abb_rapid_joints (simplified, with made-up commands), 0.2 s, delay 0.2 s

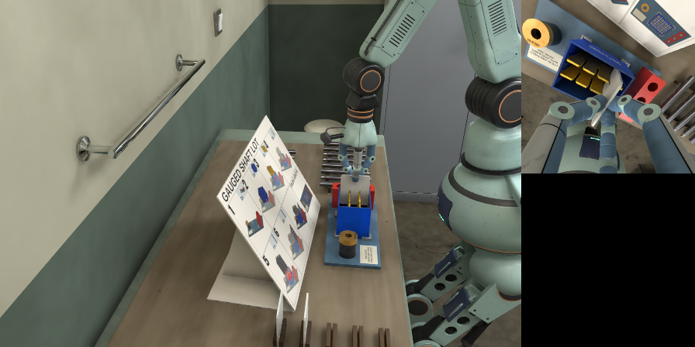R joints -21 7 132 -4 33 113, 311 123 161, 1 1 -100, 2 -100 -1, 0, tips 0 -10 147, 6 4 146, -6 4 146. Torso joints 280. Base. Camera 351 1222 750, 16 -87 -47, -99 -16 -3
MoveAbsJ [-20.7,7.5,131.6,-4.2,33.2,113.1], v10, fine, tool0;
g_MoveTo 0.0;
Set_thumb [0.0,-9.8,146.7];
Set_index [5.6,3.7,146.3];
Set_middle [-6.3,3.7,146.0];
Set_torso [279.8];
Set_base [0.0,0.0,0.0];

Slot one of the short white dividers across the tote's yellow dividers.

MoveAbsJ [-20.5,12.0,133.0,-5.0,27.3,113.8], v100, fine, tool0;
Set_thumb [0.0,5.2,137.7];
Set_index [-5.4,-8.3,137.3];
Set_middle [3.7,-7.3,138.0];
Set_base [-0.2,0.2,0.0];
